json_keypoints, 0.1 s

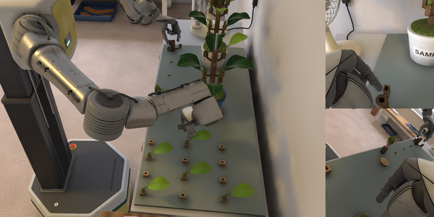R 571 -264 85, -2 2 -100, -31 95 2, 14, tips 15 29 134, 16 72 136, 7 47 80, -11 43 71. L 521 397 73, 19 -42 -89, -91 -42 0, 23, tips 14 -23 134, 16 -78 135, 7 -47 80, -11 -44 71. Base. Camera 509 -1104 998, -2 73 -68, 100 2 -1
{"right": {"points": [573.2, -265.6, 205.3, 576.4, -280.0, 84.9, 565.8, -247.4, 85.6], "thumb": [15.0, 29.1, 133.9], "index": [16.4, 72.0, 135.6], "middle": [6.9, 47.3, 80.1], "ring": [-10.5, 43.5, 71.2]}, "left": {"points": [498.0, 446.8, 179.7, 501.4, 387.6, 73.1, 540.8, 405.8, 73.1], "thumb": [14.1, -23.1, 133.9], "index": [16.5, -78.5, 135.4], "middle": [6.9, -46.9, 79.9], "ring": [-10.9, -43.7, 71.4]}, "base": [0.0, 0.0, 0.000]}

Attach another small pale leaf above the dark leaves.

{"right": {"points": [572.4, -267.2, 170.4, 576.7, -281.7, 50.1, 566.4, -249.2, 50.7], "thumb": [15.4, 29.1, 134.0], "index": [16.8, 71.3, 135.5], "middle": [6.6, 47.6, 79.5], "ring": [-10.5, 43.5, 70.7]}, "left": {"points": [498.1, 446.9, 179.4, 501.6, 387.7, 72.9, 540.9, 405.9, 72.9], "thumb": [14.0, -22.6, 133.9], "index": [16.2, -78.6, 135.2], "middle": [6.8, -47.1, 79.2], "ring": [-10.9, -43.7, 71.5]}}
